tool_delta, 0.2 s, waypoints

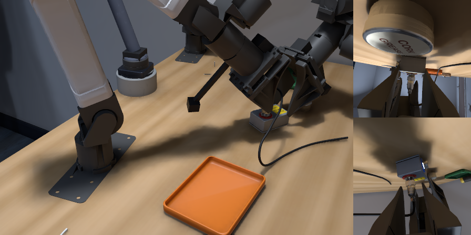R 171 351 630, 71 67 23, -30 -1 95, 36. L 225 377 662, -68 61 -42, 49 -5 -87, 44. Camera 409, 0 52 85, 100 0 0

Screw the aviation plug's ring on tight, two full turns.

R503499502473501477500 L500500500500500500490
